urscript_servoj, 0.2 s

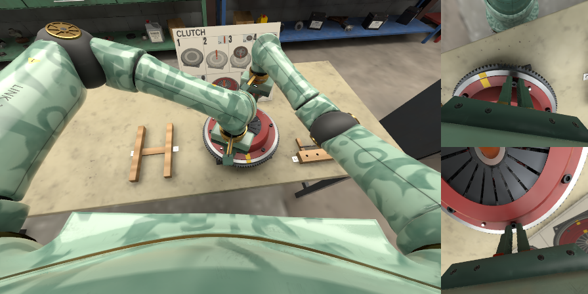R joints 65 7 -44 61 88 -130 -77, 586 -117 83, 1 1 -100, 38 93 1, 11. L joints 97 6 -109 106 110 -85 104, 354 -26 83, 1 0 -100, 37 93 0, 12. Torso joints 349. Base. Camera 128 1 528, 49 1 -87, 2 -100 0
servoj([1.1275, 0.1230, -0.7613, 1.0613, 1.5370, -2.2759, -1.3389]) # right
rq_move(231) # right
servoj([1.6947, 0.1086, -1.8997, 1.8527, 1.9123, -1.4891, 1.8083]) # left
rq_move(227) # left
set_torso([0.349])
set_base([0.000, 0.000, 0.0000])

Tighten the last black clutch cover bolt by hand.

servoj([1.1147, 0.1302, -0.7552, 1.0813, 1.5378, -2.2891, -0.8219]) # right
rq_move(241) # right
servoj([1.6279, 0.1406, -1.8390, 1.8548, 1.8972, -1.5716, 1.3109]) # left
rq_move(255) # left
set_torso([0.350])
